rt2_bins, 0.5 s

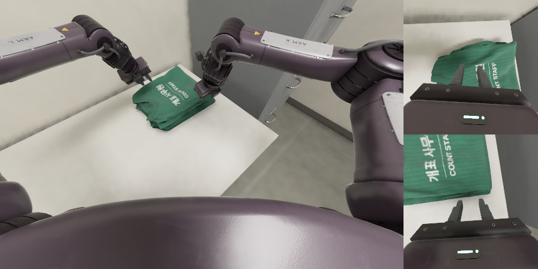R 588 -15 128, 43 14 -89, 58 -80 15, 38. L 677 262 132, 52 -6 -85, 38 -88 29, 30. Base. Head 0 58. Camera 125 1 549, 53 0 -85, 0 -100 0

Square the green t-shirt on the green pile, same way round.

0 151 131 126 118 125 127 202 176 86 128 121 117 132 212 128 128 128 128 128
